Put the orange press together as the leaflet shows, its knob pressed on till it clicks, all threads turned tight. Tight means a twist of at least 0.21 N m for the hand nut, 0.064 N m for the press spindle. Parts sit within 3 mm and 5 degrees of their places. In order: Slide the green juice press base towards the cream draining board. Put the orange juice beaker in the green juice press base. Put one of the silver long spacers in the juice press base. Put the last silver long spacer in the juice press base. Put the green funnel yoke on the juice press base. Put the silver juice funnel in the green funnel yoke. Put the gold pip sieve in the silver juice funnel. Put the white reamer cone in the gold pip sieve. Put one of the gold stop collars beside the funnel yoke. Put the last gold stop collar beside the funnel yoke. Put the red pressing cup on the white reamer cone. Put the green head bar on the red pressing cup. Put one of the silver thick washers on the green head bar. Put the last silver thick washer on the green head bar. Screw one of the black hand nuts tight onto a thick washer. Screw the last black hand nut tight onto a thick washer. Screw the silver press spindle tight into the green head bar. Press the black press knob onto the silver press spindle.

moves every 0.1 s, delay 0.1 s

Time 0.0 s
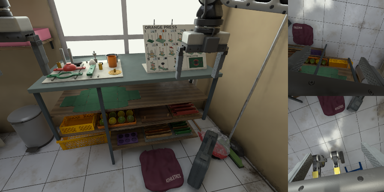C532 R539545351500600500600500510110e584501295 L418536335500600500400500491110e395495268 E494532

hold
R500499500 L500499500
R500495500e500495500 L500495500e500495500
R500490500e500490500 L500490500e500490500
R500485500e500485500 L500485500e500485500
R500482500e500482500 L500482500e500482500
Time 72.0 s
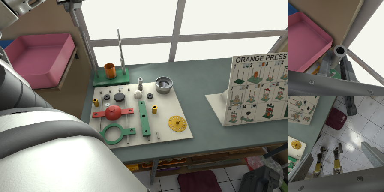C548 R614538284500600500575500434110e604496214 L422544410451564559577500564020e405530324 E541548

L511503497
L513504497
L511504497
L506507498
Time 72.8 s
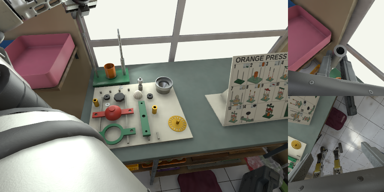C548 R614538284500600500575500434110e604496214 L428551409451564559577500564020e406530325 E541548

L500512500
L500512500
L500513500
L500518499
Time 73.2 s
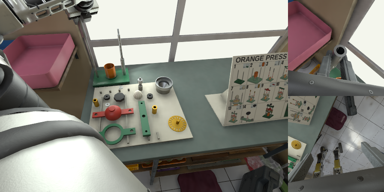C548 R614538284500600500575500434110e604496214 L428557409451564559577500564020e405531324 E541548

L500524499
L500534500
L500543500
L500548500
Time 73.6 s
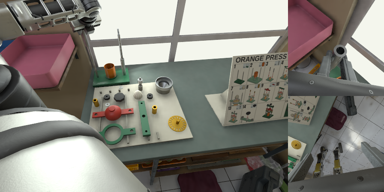C548 R614538284500600500575500434110e604496214 L428569409451564559577500564020e405531324 E541548

L500548500
L500548500
L500548500
L500548500e511505510
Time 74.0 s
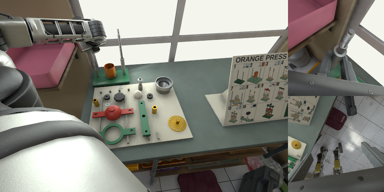C548 R614538284500600500575500434110e604496214 L428590409451564559577500564020e407533326 E541548

L500547499e513505511
L500540499e512505510
L500533500
L500523500
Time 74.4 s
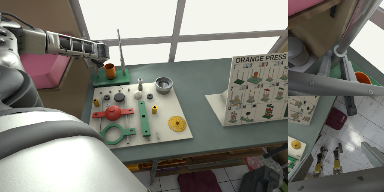C548 R614538284500600500575500434110e604496214 L428611409451564559577500564020e414537331 E541548

L500516499
L500508500
L500502500
hold
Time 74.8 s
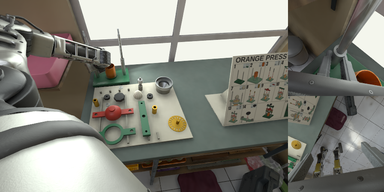C548 R614538284500600500575500434110e604496214 L428616409451564559577500564020e416538333 E541548

hold
L500500500500501500516
hold
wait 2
L504498494500499499500
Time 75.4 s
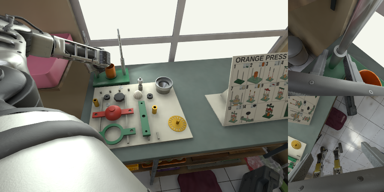C548 R614538284500600500575500434110e604496214 L428616409452564560578500563036e415538332 E541548

L511495485500497498500
L514493478500493497500
L513493475499488495500
L510494475499484494500
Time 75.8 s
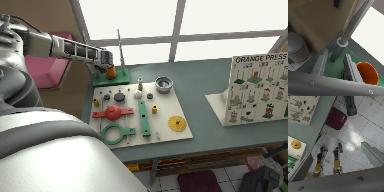C548 R614538284500600500575500434110e604496214 L431614403450565557574498567036e414538332 E541548

L509495476500483493500
L508497476500482493503
L508497477499482493500
L508497476499483493513
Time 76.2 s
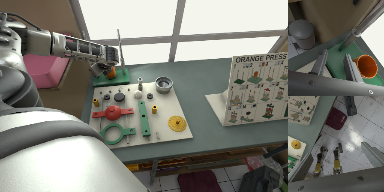C548 R614538284500600500575500434110e604496214 L435612392445571544555491583039e414537332 E541548

L510497474499483492500
L510498471499482492514
L511499469500483493500
L512501466500483493516
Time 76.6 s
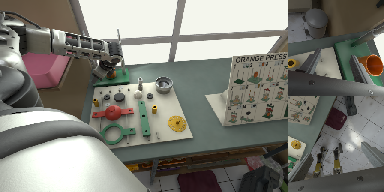C548 R614538284500600500575500434110e604496214 L440610381444578528530487595066e414537332 E541548

L514501463499482493500
L516502459499482493516
L517503456499483492500
L517504456499483492508
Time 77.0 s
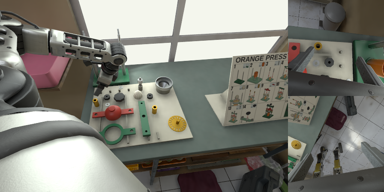C548 R614538284500600500575500434110e604496214 L446611364447584513503486599098e413537331 E541548

L517504458499483493500
L517504461499482493500
L517504464499482493500
L517504466499482492500
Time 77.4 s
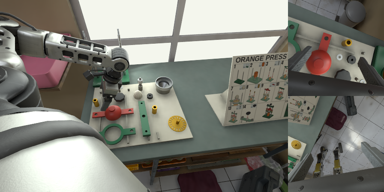C548 R614538284500600500575500434110e604496214 L453612346455589500476488596106e412537330 E541548

L517504467500483492500
L516504468500483492500
L516504469499483492500
L515504472499483493500
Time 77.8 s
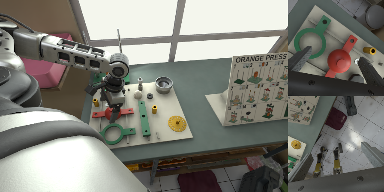C548 R614538284500600500575500434110e604496214 L460614331467594489450493586106e411537329 E541548

L514503475499485494500
L511502480499488495500
L507502486499492496500
L504501493500495498500
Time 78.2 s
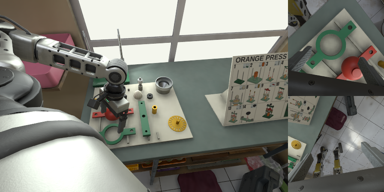C548 R614538284500600500575500434110e604496214 L466615320479596482432499573106e410537329 E541548

L502500498500498499500
hold
L500500500
hold
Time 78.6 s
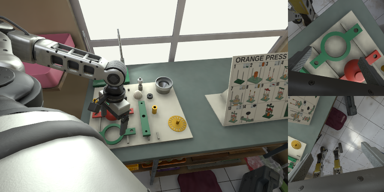C548 R614538284500600500575500434110e604496214 L467616318482597481429501570106e409537328 E541548

L498506498
L496517495
L494525493
L494528493501500500500
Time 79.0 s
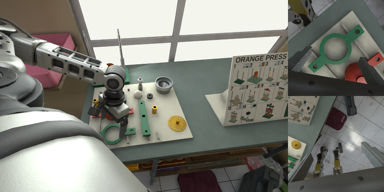C548 R614538284500600500575500434110e604496214 L466621317482597481429501570106e410538328 E541548

L495526495
L497520496
L498512498
L499505499
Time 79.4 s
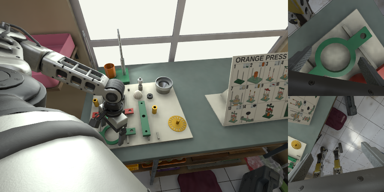C548 R614538284500600500575500434110e604496214 L464631315482597482429500570106e412541329 E541548

hold
hold
L500500500500500500460
L500500500500500500460
L500500500500500500460
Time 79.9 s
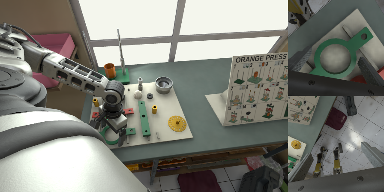C548 R614538284500600500575500434110e604496214 L464631315482597482429500570097e412541329 E541548

L500500500500500500490
L500500500500500500490
L500500500500500500490
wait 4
L500490501500499500500
L500481503501497501500
L499480506502492501500
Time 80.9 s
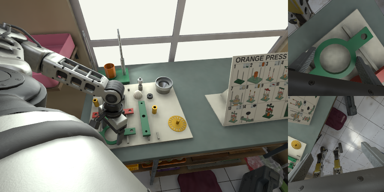C548 R614538284500600500575500434110e604496214 L464630315482597482428500570090e411541329 E541548

L498483509503486501500
L498485513505483501500
L498486514505483502500
L498487514505482502500
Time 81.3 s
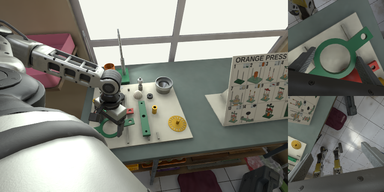C548 R614538284500600500575500434110e604496214 L463622318484597483417496555090e407537326 E541548

L498488513505482501500
L497489514505482501500
L497489513504482501500
L498489514504481500500
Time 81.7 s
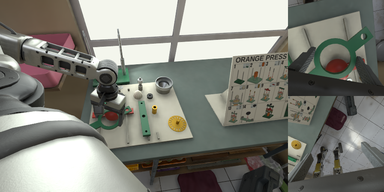C548 R614538284500600500575500434110e604496214 L462617324486598487405491530090e405534324 E541548

L498489514504481500500
L498490513504482501500
L498490513504482501500
L498490514504482500500
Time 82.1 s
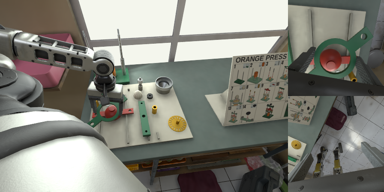C548 R614538284500600500575500434110e604496214 L461613330489599489401489502090e402532321 E541548

L498489514504482500500
L498490514504482500500
L498490514504482500500
L498490514503481499500
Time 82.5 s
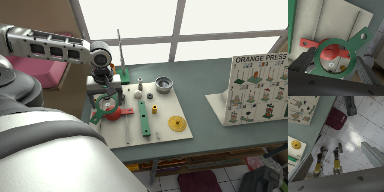C548 R614538284500600500575500434110e604496214 L460608337491599492404489473090e400530319 E541548

L498490514503481499500
L498490514503482499500
L498490514503482499500
L498490514503482499500
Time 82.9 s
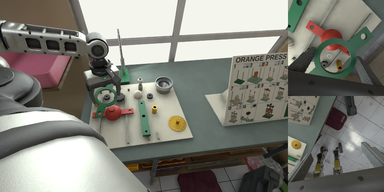C548 R614538284500600500575500434110e604496214 L460604343495600494416493447090e399529318 E541548

L499490515503481499500
L499490515503481499500
L498490515503482499500e497503499
L498490514502482498500
